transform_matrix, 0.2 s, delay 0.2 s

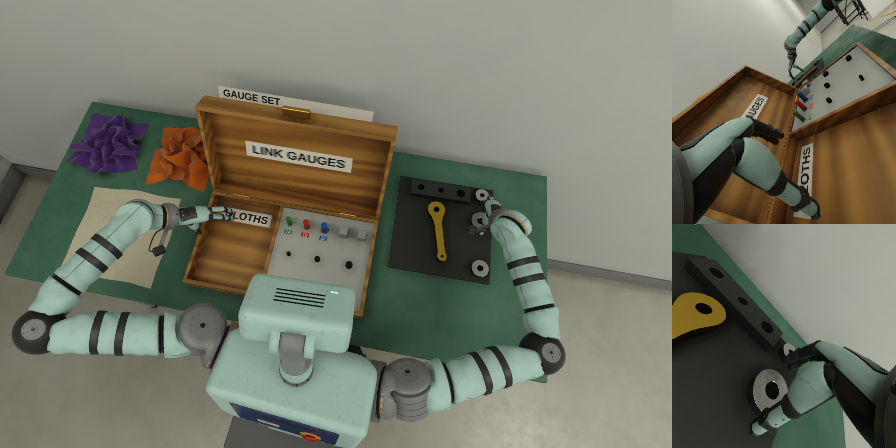R 620 -387 38, 0 0 -100, 100 7 0, 78, tips 13 -6 104, 18 85 105, 4 84 105. L 381 329 127, 15 -21 -97, -57 78 -26, 81, tips 13 10 103, 18 -89 104, 3 -90 105. Base. Camera 96 -82 1107, 35 9 -93, 25 -97 0
right matrix: -0.066 0.998 0.000 0.620 0.998 0.066 0.002 -0.387 0.002 0.000 -1.000 0.038; gripper: 0.078; thumb: 0.013 -0.006 0.104; index: 0.018 0.085 0.105; middle: 0.004 0.084 0.105
left matrix: -0.807 -0.571 0.150 0.381 -0.590 0.780 -0.207 0.329 0.002 -0.256 -0.967 0.127; gripper: 0.081; thumb: 0.013 0.010 0.103; index: 0.018 -0.089 0.104; middle: 0.003 -0.090 0.105
base: 0.000 0.000 0.000

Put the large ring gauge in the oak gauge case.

right matrix: -0.066 0.998 0.001 0.620 0.998 0.066 0.002 -0.387 0.002 0.001 -1.000 0.021
left matrix: -0.807 -0.571 0.150 0.381 -0.590 0.780 -0.208 0.329 0.002 -0.256 -0.967 0.128
